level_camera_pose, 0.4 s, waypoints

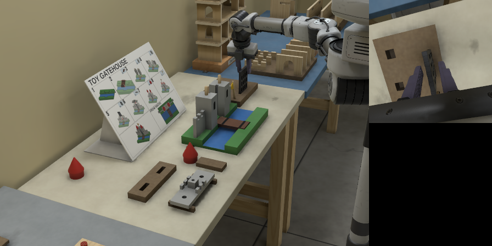R 216 724 1891, 11 96 24, 90 0 -45, 30. Base. Camera 839, -2 45 89, 100 4 0
R554681723511596524590500455030 B500500500

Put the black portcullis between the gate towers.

R554684723511596524590501456030
